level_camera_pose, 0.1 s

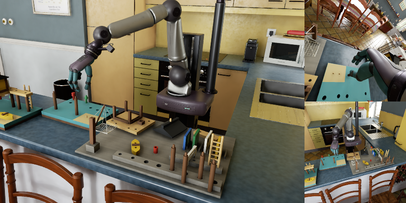R -283 326 971, -2 100 0, -72 -2 -69, 25, tips 15 27 124, 24 66 126, 7 67 125, -10 40 66, -21 39 60. Base. Camera 496, 1 36 93, 100 -3 0
R429582493498600500428498431025t500500500i500500500m500500500r500500500l500500500 B500500500

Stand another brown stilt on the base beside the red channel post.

R443578480498600500428498430025
